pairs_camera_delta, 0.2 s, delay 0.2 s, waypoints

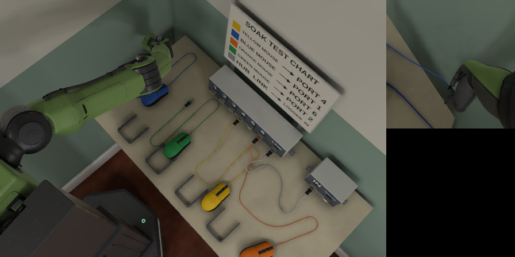R -138 -318 1519, 30 -1 95, -79 -56 24, 3, tips 18 34 106, 18 58 108, 7 46 62, -10 43 55. Base. Camera 1376, -1 -35 -94

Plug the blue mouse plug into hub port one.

position x=-51 y=+19 z=-25 rotation rx=-9.9 ry=-6.3 rz=-5.6 grip=-3 thumb thumb_x=+0 thumb_y=+12 thumb_z=-7 index index_x=+2 index_y=-11 index_z=-6 middle middle_x=+0 middle_y=+0 middle_z=+1 ring ring_x=+0 ring_y=+0 ring_z=+1 | base forward=+0 left=+0 turn_left=+0.0
